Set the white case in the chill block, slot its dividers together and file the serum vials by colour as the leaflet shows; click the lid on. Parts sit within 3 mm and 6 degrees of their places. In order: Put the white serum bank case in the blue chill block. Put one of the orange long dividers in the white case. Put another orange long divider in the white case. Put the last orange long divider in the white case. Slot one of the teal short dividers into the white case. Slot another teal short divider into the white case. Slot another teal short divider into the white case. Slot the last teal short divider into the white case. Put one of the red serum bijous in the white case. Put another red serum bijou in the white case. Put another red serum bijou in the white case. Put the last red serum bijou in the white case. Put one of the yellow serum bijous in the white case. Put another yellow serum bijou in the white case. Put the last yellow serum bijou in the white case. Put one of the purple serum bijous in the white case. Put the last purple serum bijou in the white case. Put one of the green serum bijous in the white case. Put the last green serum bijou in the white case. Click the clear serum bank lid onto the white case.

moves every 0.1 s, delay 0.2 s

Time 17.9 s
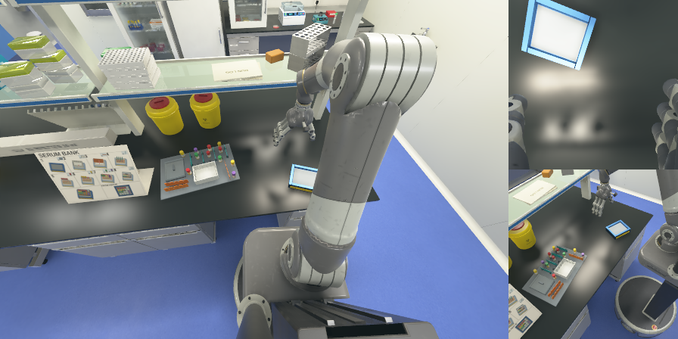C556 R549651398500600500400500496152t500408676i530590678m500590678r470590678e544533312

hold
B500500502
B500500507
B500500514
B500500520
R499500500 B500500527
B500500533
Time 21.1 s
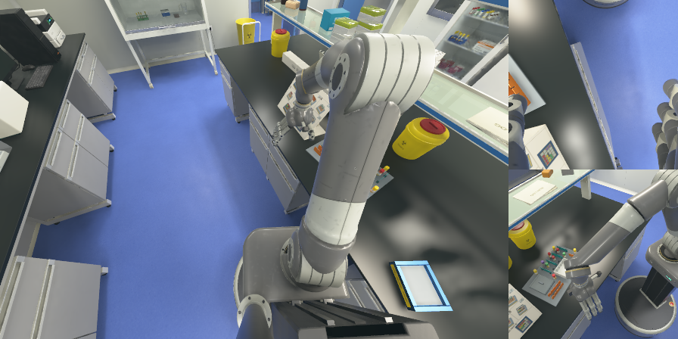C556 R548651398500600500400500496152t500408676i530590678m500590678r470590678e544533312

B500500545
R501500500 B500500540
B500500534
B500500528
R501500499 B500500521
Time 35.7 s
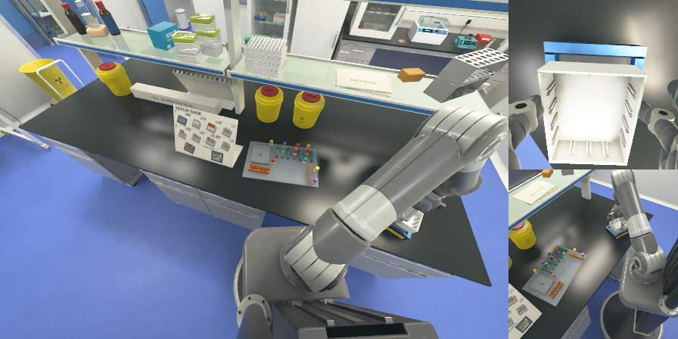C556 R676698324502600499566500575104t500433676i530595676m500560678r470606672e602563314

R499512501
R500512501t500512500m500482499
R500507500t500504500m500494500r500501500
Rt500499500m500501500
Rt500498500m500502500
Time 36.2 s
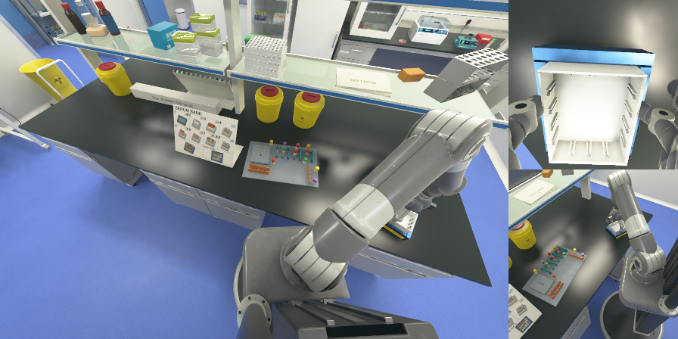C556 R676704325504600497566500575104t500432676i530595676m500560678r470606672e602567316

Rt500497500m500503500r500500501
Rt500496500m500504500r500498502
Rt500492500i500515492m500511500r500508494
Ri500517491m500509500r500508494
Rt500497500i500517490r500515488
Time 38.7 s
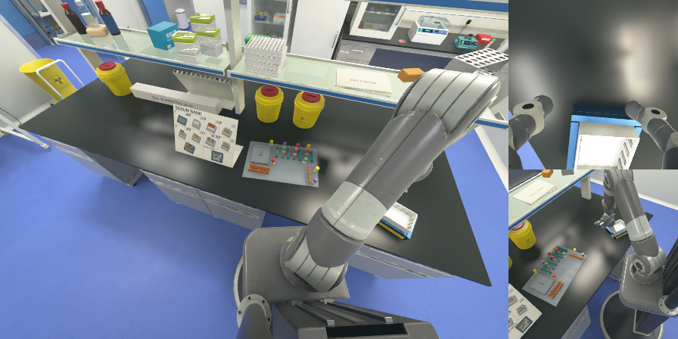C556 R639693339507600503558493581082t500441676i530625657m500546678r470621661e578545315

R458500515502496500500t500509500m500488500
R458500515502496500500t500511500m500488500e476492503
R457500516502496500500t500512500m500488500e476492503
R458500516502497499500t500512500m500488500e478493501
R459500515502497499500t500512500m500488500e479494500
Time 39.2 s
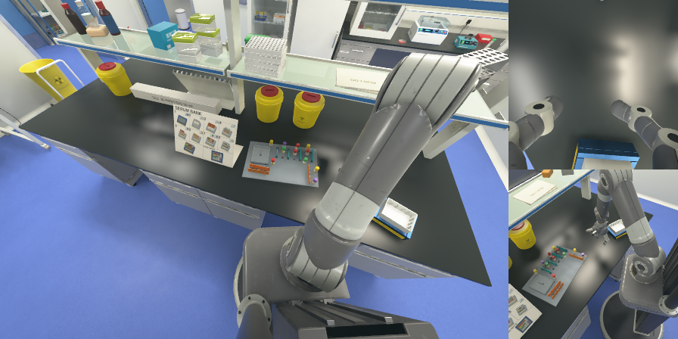C556 R618693347508599507552490585054t500453676i530625657m500530678r470620661e568541315

R458500516501496500500t500513500m500493500e479495500
R457500516501496500500t500513500m500495500e479495501
R458500516502497500500t500513500m500496500e478496501
R458500516502497500500t500513500e477496502
R458500515502496500500t500503499m500496499
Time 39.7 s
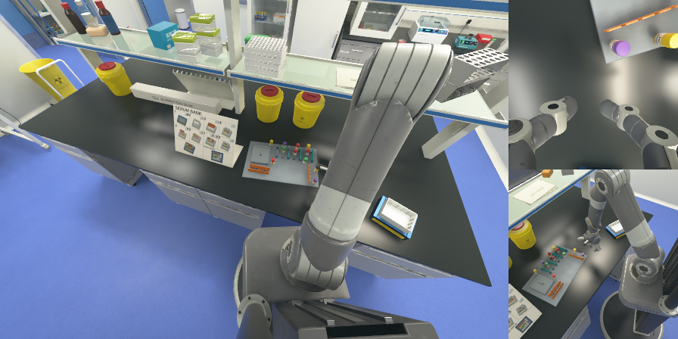C556 R592693357509599511546486588022t500472676i530625657m500517678r470620661e553537316

R458500516502496499500t500506497i500496504m500490496r500502498
R458500515502497500500t500502499i500499500m500498499r500504496
R458500515502496500500t500507499i500497502m500493498r500503498
R459499516502496500500t500510497i500495504m500489495r500499500
R458500516502497500500t500512496i500492506m500484493r500495504
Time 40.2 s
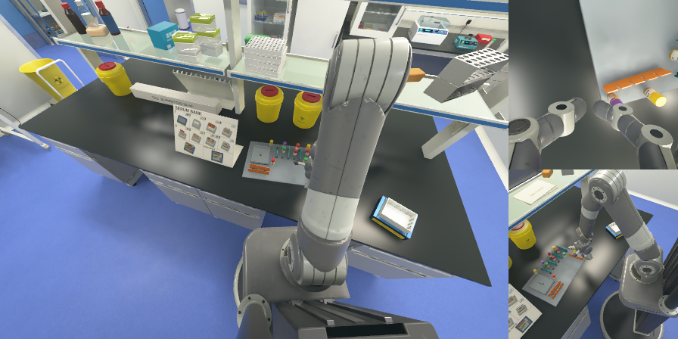C556 R569693365509598515539482590007t500480675i530622659m500510676r470620661e539536317

R457500516502496500500t500498501i500503498m500506502r500504496
R458500515502496500500t500498502i500506495m500511504
R459500515502497500500m500510504
R458500516502497500500
R457500516503496500500
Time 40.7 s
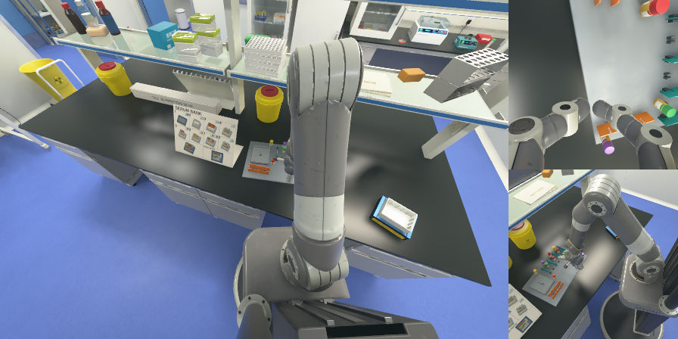C556 R545693374509598519533479592007t500483675i530624658m500513677r470623658e523538317

R458500515502496500500
R458499515502496500500
R458500515502496500500
R459501515502497500500
R460500515503497500500
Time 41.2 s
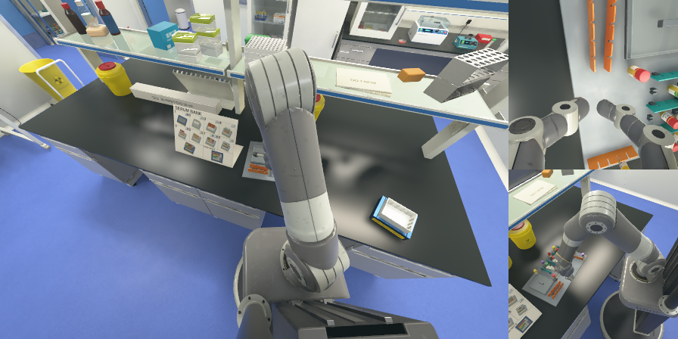C556 R522693383507597524526475593008t500483676i530625657m500514678r470624657e508541316

R461501514503497500500
R463503514502497500500
R466505513502497500500
R469507512502497500500
R478511508501498500500
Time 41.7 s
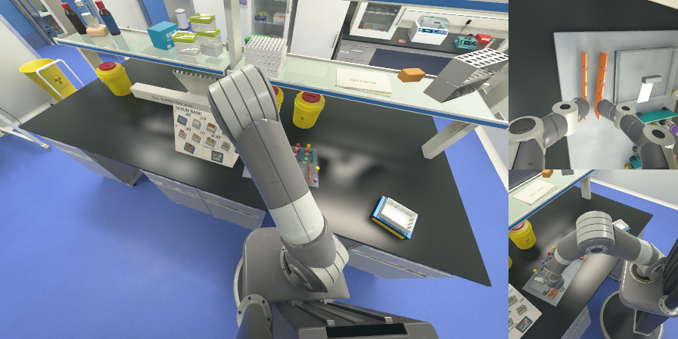C556 R502694390507596527522472593008t500483676i530625657m500515678r470624657e496546314

R487513504501498500500
R495509502
hold
hold
hold
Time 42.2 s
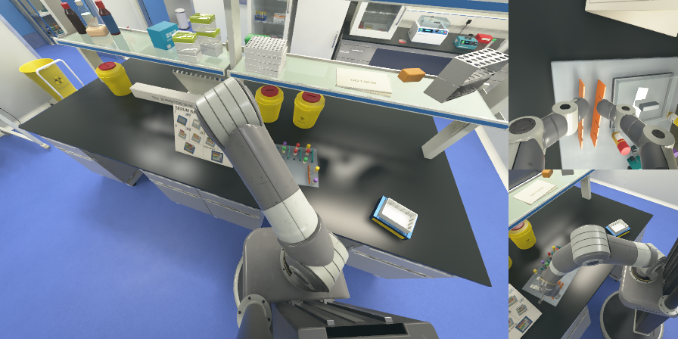C556 R494699393506595529519470594008t500483676i530625657m500515678r470624657e489552316

hold
hold
R501499500
hold
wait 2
R500507500
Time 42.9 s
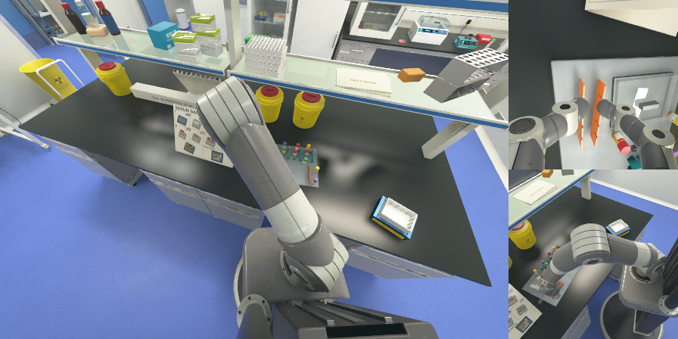C556 R494699393506595529519470594008t500483676i530625657m500515678r470624657e489552316

R500514500
R500515501
R501511500
R501510499
R500511499
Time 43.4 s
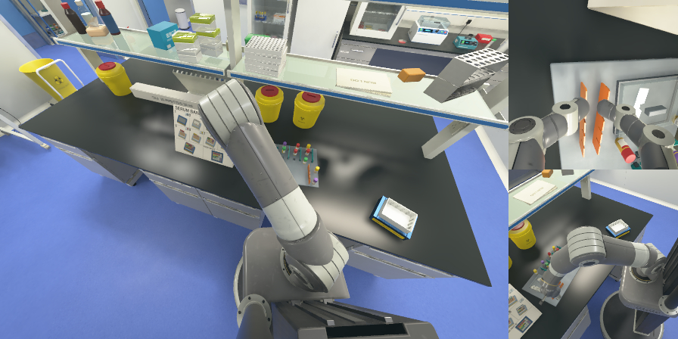C556 R494704394506596529519470594008t500483676i530625657m500515678r470625657e489555319

R500511500
R500510501
R500510500
R500509500
R500505500
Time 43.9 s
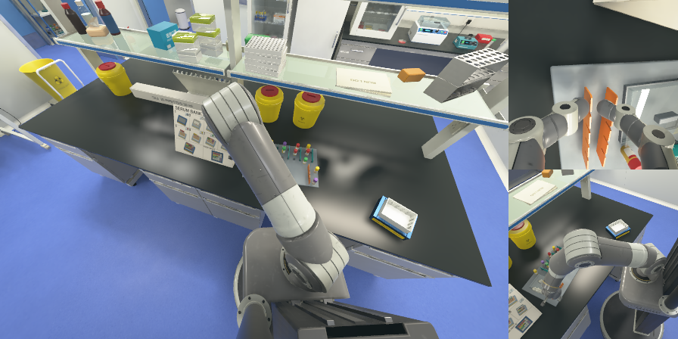C556 R494710394506596529519470594008t500483676i530625657m500515678r470625657e489558323

hold
hold
Rt500503500m500496500
Rt500504500m500495500
Rt500504500m500495500
Rt500504500m500495500
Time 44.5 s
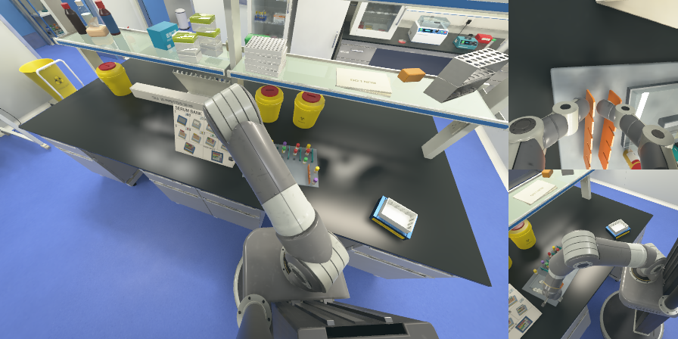C556 R494712393506595529519470594006t500484676i530625657m500513678r470625657e489560324

Rt500504500m500496500
Rt500502499i500499501m500496498r500500501
Rt500506497i500495505m500489494r500496504
Rt500511494i500493506m500482490r500493506
Rt500512494i500493506m500481490r500493506
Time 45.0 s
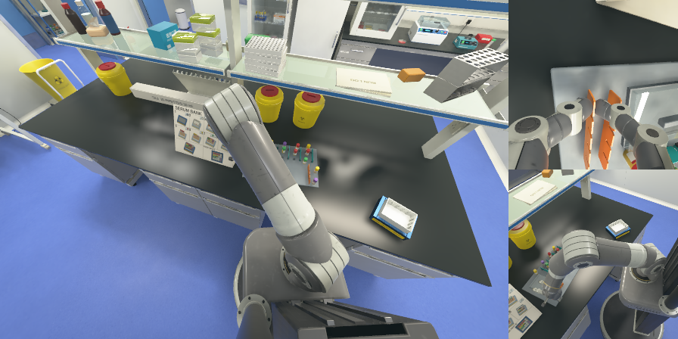C556 R494712393506595529519470594000t500487676i530624657m500509678r470625657e489560325

R500498500i500492506r500492506
R500490500i500492506r500492506
R500480500i500492506r500492506
R501468500i500492505r500492505e497482478
R503461499500501500500i500492505m500482491r500492505e499479474
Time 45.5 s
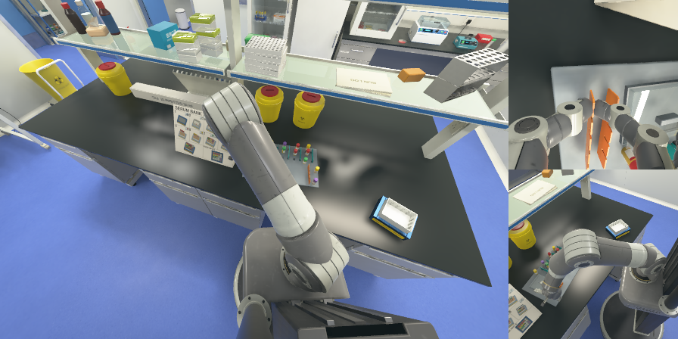C556 R494709393506595529519470594000t500488675i530613666m500508677r470613666e489558323

R513461495499502500500i500493504r500492505e508476477
R526467491499502500500i500493504r500492505e517476482
R538478488499503500500
R545487484499504501500i500495503
R548494483499504501500
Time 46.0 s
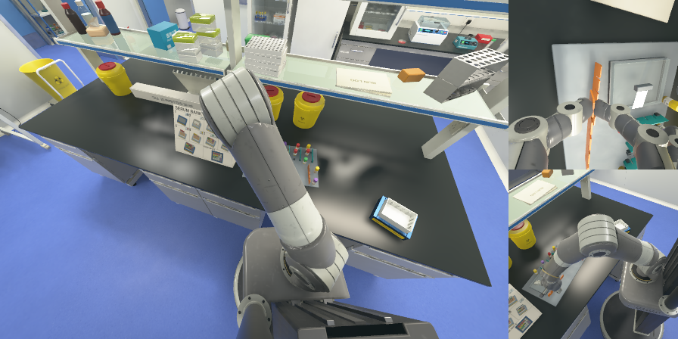C556 R502690391506596529521471593000t500488675i530602673m500508677r470602673e493546312

R550497483498504500500
R550499482498504500500
R551500482499504501500
R552500481499504501500
R551500481498504501500
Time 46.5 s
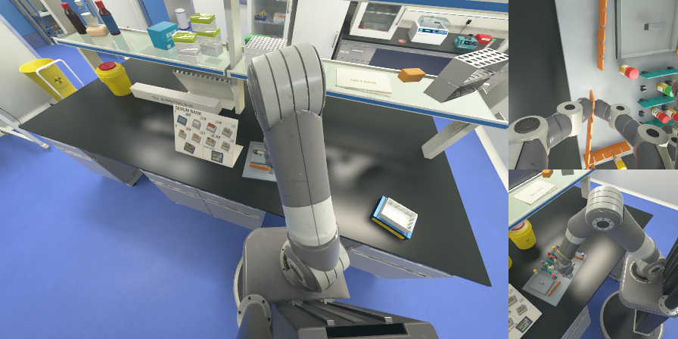C556 R529687381507596526529473592000t500488675i530599675m500508677r470600675e512537311

R549500482498504501500
R549500483499504500500
R549500482499504500500
R549500482499504501500e534497495
R550500482499504501500e533499495
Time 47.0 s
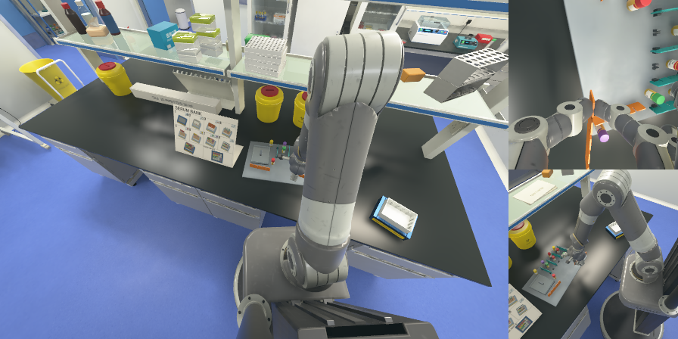C556 R560687370507597524536475590000t500488675i530598675m500508677r470600675e538532310

R550500482499504501500e532500494
R551500482499504501500e531501493
R551500481499504501500e530502494
R551500481499504501500e528503494
R551500482499504500500e526504495
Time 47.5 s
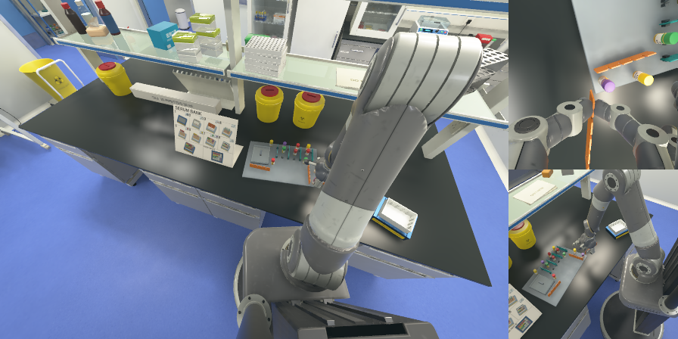C556 R585687360506597522543478587000t500488675i530598675m500508677r470600675e553532308

R551500481499504500500e525505496
R551500482499504501500e524506496
R551500482499504501500e524508497
R551500481499505501500e523508498
R551500481500505500500e524509498
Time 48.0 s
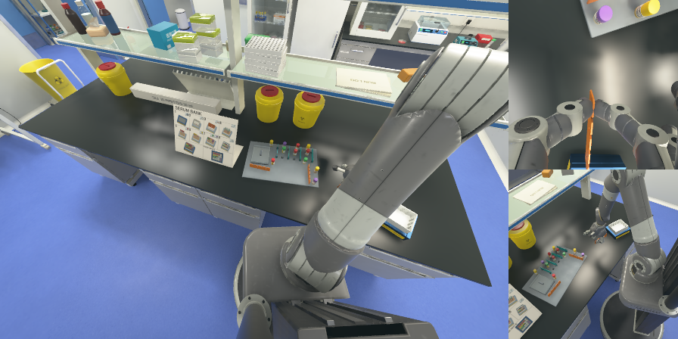C556 R616687349506598519550480584000t500488675i530598675m500508677r470600675e570535304

R551500482500504500500
R551500482499504501500
R550500482499504501500
R549500482500504500500
R547500482500504500500
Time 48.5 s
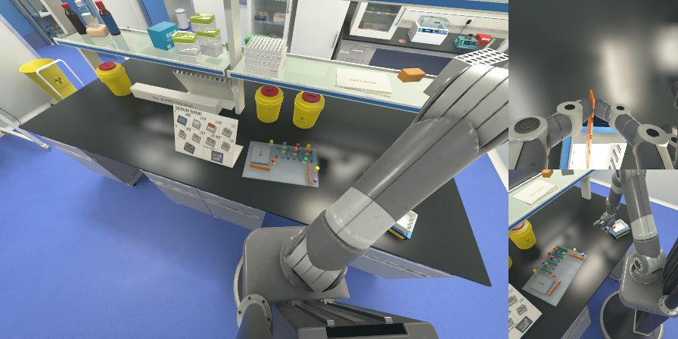C556 R645687339505598518557483580000t500488675i530598675m500508677r470600675e584542303

R544502484500504501500
R541504485499503501500
R532507488
R520509492500501499500
R509506497
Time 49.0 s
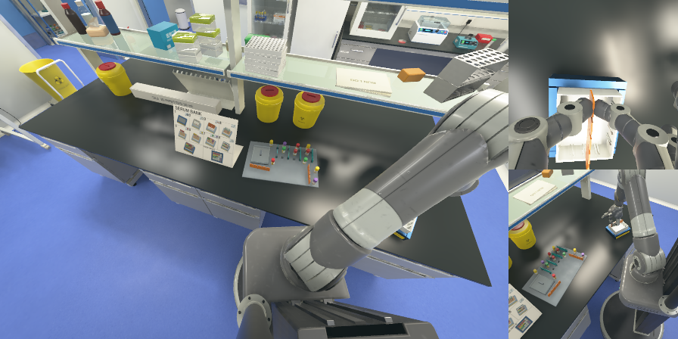C556 R668689330504599516562485577000t500488675i530598675m500508677r470600675e597551302

R503502500
R500500500500501500500
hold
hold
hold
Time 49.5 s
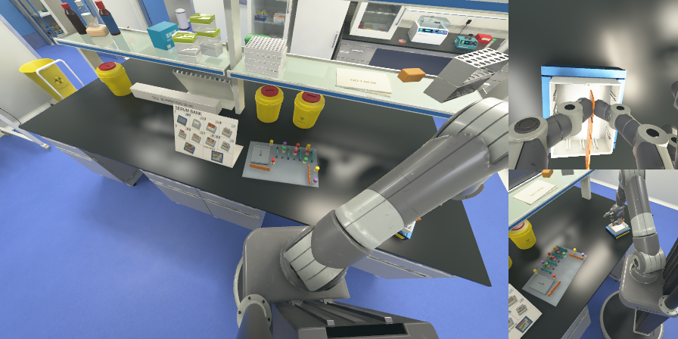C556 R670691329505598517563484576000t500488675i530598675m500508677r470600675e599553302

hold
hold
R499500500
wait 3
R500503500500500501500
R499506500499500501500
R499509500498501501500
R500509501
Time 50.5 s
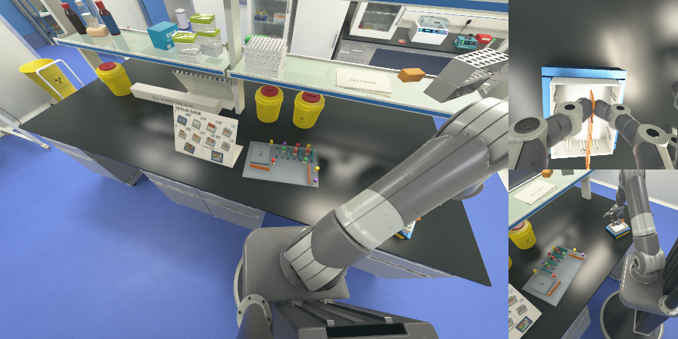C556 R670691329504599517563484576000t500488675i530598675m500508677r470600675e600553303

R501506500499501501500
R502504498
R501504499499500499500
R499504501498500497500
R498506502497500496500
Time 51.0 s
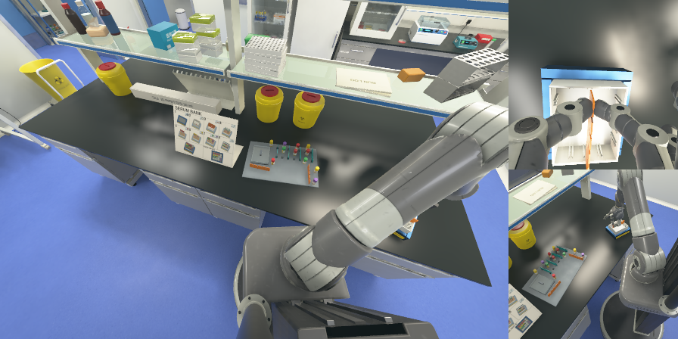C556 R670695329503599514565488575000t500488675i530598675m500508677r470600675e601556305

R498508502496500495500
R499511501
R499513500
R499515500
R499514500499500499500t500509496m500487494
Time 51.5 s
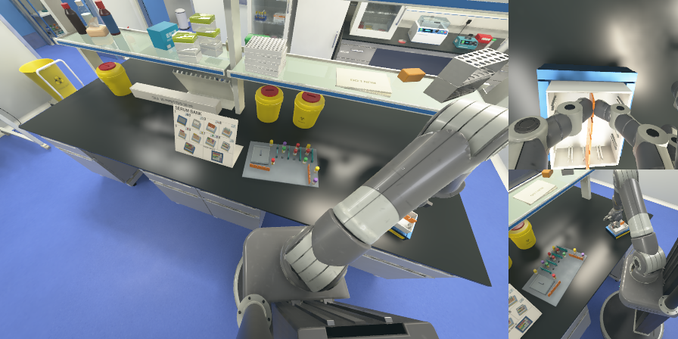C556 R670700329509599509564487576000t500488675i530598675m500508677r470600675e600558309

R500508500t500503499m500495498
R499502500500500500500t500499500m500501500
Rt500498500m500502500
Rt500496500m500503500
hold
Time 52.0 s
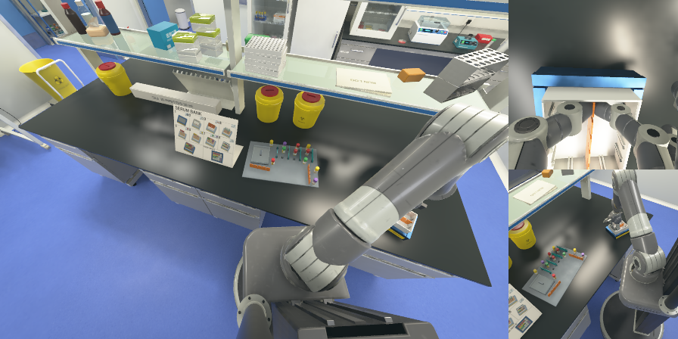C556 R670705329509599509564487576000t500488675i530598675m500509677r470600675e602560310

hold
Rt500497501
Rt500497501
Rt500496501
hold
Rt500496501
hold
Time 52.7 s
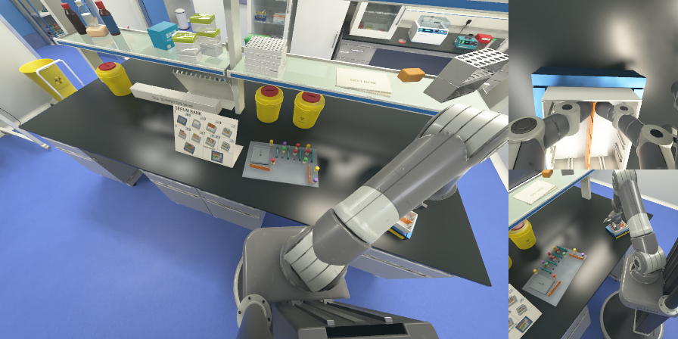C556 R670705329509599509564487576003t500486674i530598675m500512678r470600675e601560310

hold
Rt500497501
R499497500
R499488500
R494479502t500495501i500509495m500503500r500508495
R483475507500499500500i500515491m500504500r500514491
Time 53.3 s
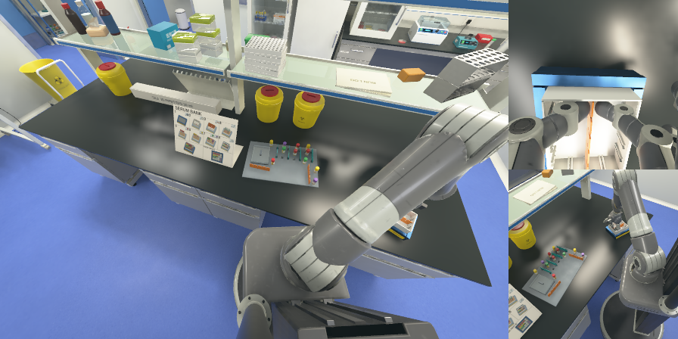C556 R670704329509599509564488576006t500483675i530598675m500512678r470599675e600559310

R472478513500498500500t500499500i500519488r500515490
R461485517500497500500i500516488m500503500r500515489
R456492518499496500500i500511491r500513490
R454497519499496501500i500508493
R453499520500497501500i500508493e473490510
